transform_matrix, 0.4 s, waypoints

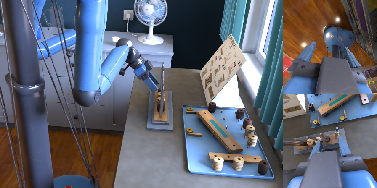R 388 -193 179, 47 -42 -78, -66 -75 0, 54. L 256 233 106, 0 0 -100, 10 -100 0, 94. Base. Camera -476 -1188 832, 55 69 -47, 80 -60 4
right matrix: 0.579 -0.665 0.472 0.388 -0.517 -0.747 -0.418 -0.193 0.630 -0.002 -0.777 0.179; gripper: 0.054
left matrix: 0.995 0.100 0.002 0.256 0.100 -0.995 -0.004 0.233 0.001 0.005 -1.000 0.106; gripper: 0.094
base: 0.000 0.000 0.000

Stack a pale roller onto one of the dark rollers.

right matrix: 0.579 -0.654 0.486 0.387 -0.500 -0.756 -0.422 -0.270 0.644 0.001 -0.765 0.230
left matrix: 0.995 0.100 0.002 0.256 0.100 -0.995 -0.004 0.233 0.001 0.004 -1.000 0.106
base: -0.001 0.000 0.000
